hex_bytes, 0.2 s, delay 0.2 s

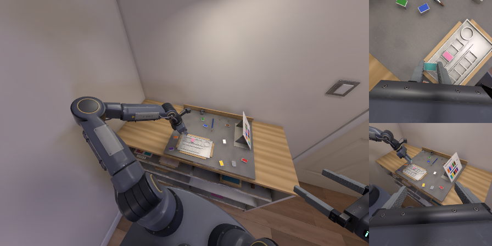R 364 367 102, -32 50 80, 93 0 37, 110. L 6 627 484, 39 91 15, 36 1 -93, 29. Base. Camera 714, 0 75 66, 100 0 0

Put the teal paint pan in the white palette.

8008008008008008000007948E57F77357FD982C73800800800
